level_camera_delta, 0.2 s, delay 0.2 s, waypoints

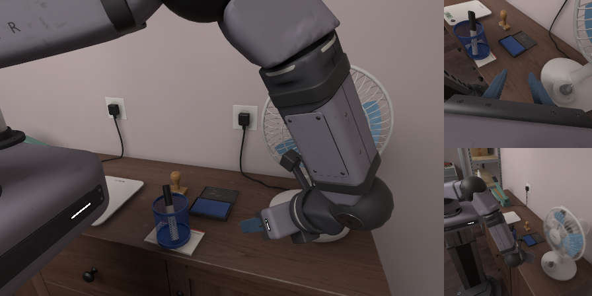R 74 371 448, -34 66 67, 90 1 44, 56. Camera 452, -1 40 92, 100 1 0

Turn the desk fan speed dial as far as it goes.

R559498510500507497500
